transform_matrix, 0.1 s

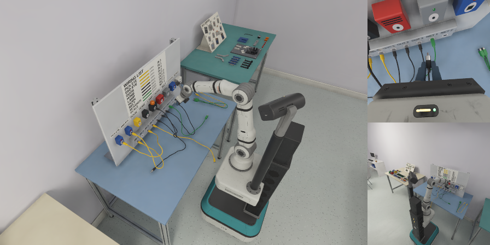R 607 -89 192, 46 -9 -88, -17 -98 0, 13. Base. Camera -20 948 1254, 34 -60 -72, -87 -49 0
matrix: 0.871 -0.175 0.458 0.607 -0.153 -0.985 -0.085 -0.089 0.466 0.004 -0.885 0.192; gripper: 0.013
base: 0.000 0.000 0.000

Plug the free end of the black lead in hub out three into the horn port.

matrix: 0.884 -0.018 0.467 0.644 -0.014 -1.000 -0.012 -0.049 0.467 0.004 -0.884 0.212; gripper: 0.000
